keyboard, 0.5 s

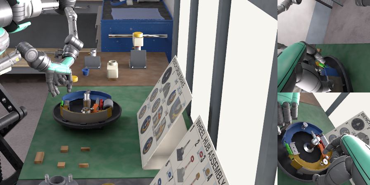R -273 618 1470, 11 99 10, 74 -15 65, 34, tips 15 13 125, 15 81 126, 6 43 74, -10 40 66, -22 39 60. L -300 691 1637, 23 88 -42, 62 19 76, 28, tips 15 -17 125, 15 -77 125, 6 -44 74, -10 -40 66, -21 -39 60. Base. Camera 800, 1 39 92, 100 -2 0

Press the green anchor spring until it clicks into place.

L> d4 f28 s3
